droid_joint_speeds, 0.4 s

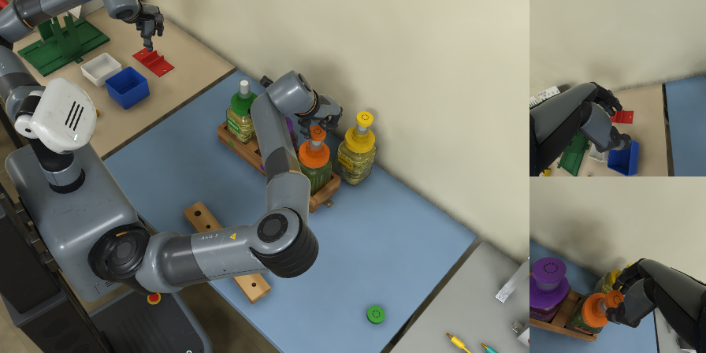R joints 113 68 -95 114 80 -66 73, 606 -101 248, -1 -1 -100, 100 1 -1, 36, tips 17 20 123, 26 71 125, 6 73 125, -13 40 61. L joints 142 124 -120 120 -108 92 -118, 443 411 252, 1 0 -100, -71 -71 0, 48, tips 17 -14 124, 26 -78 125, 6 -79 125, -13 -40 66. Torso joints 549. Base. Camera -1 -706 1207, 35 47 -81, 81 -58 1

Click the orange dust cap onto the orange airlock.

[0.00, 0.00, 0.00, 0.00, 0.00, 0.00, 0.00, 0.61, 0.000, -0.015, 0.002, 0.000, 0.008, 0.001, 0.000, 0.012, 0.001, 0.000, -0.001, -0.001, 0.00, 0.00, 0.00, 0.00, 0.00, 0.00, 0.00, 0.51, 0.000, 0.000, 0.000, 0.000, 0.000, 0.000, 0.000, 0.000, 0.000, 0.000, 0.000, 0.000, 0.000, 0.000, 0.000, 0.000]
